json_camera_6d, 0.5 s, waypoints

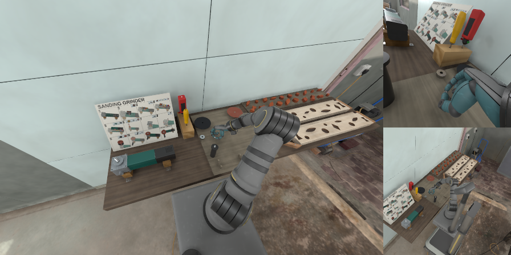R 141 65 790, -29 83 48, -74 -51 43, 0, tips 14 29 90, 16 47 91, 6 36 59. Base. Camera 675, 0 -65 -76
{"arm": {"position": [0.141, 0.065, 0.790], "rotation": [-0.602, 0.233, -0.764, -0.743, -0.514, 0.429], "gripper": 0.000, "thumb": [0.014, 0.029, 0.090], "index": [0.016, 0.047, 0.091], "middle": [0.006, 0.036, 0.059]}, "base": [0.000, 0.000, 0.000]}

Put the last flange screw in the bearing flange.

{"arm": {"position": [0.141, 0.068, 0.781], "rotation": [-0.598, -0.168, -0.784, -0.532, -0.649, 0.544], "gripper": 0.000, "thumb": [0.014, 0.030, 0.090], "index": [0.015, 0.045, 0.091], "middle": [0.006, 0.036, 0.060]}, "base": [0.000, 0.000, 0.000]}
